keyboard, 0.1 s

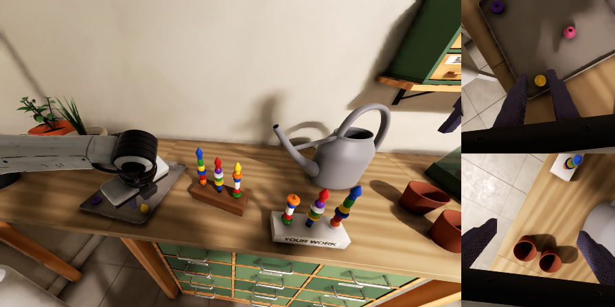R 418 120 192, 0 100 0, -24 0 97, 128. L -271 376 296, -41 87 28, 56 0 83, 31. Base. Head 6 35. Camera 448, 0 57 82, 100 0 0

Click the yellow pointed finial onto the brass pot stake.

L> a2 f6 w2
